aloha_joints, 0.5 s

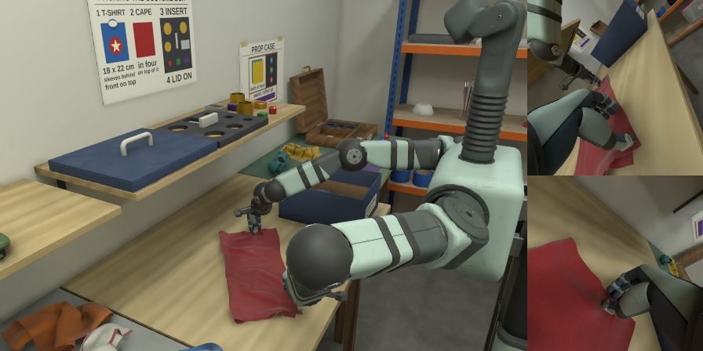R joints 96 -23 17 40 55 -23 30, 646 -80 13, 1 -1 -100, 70 -71 1, 11, tips 13 27 104, 17 51 105, 3 50 105, -11 50 102. L joints 121 60 13 132 -12 10 -105, 380 160 21, 15 -21 -97, -57 78 -26, 49, tips 13 -9 104, 17 -70 105, 3 -70 106, -11 -70 102. Torso joints 689. Base. Camera 56 915 693, 45 -81 -39, -88 -48 0
[2.108, 1.055, 0.235, 2.310, -0.203, 0.181, -1.825, 0.60, 0.013, -0.009, 0.104, 0.017, -0.070, 0.105, 0.003, -0.070, 0.106, -0.011, -0.070, 0.102, 1.682, -0.393, 0.302, 0.701, 0.964, -0.406, 0.517, 0.14, 0.013, 0.027, 0.104, 0.017, 0.051, 0.105, 0.003, 0.050, 0.105, -0.011, 0.050, 0.102, 0.689, 0.000, 0.000, 0.000]

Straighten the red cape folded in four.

[2.094, 1.057, 0.236, 2.304, -0.212, 0.178, -1.834, 0.61, 0.013, -0.008, 0.104, 0.017, -0.070, 0.105, 0.003, -0.070, 0.106, -0.011, -0.070, 0.102, 1.687, -0.395, 0.307, 0.709, 0.967, -0.403, 0.520, 0.00, 0.014, 0.039, 0.101, 0.017, 0.042, 0.103, 0.003, 0.044, 0.104, -0.011, 0.043, 0.102, 0.689, 0.000, 0.000, 0.000]
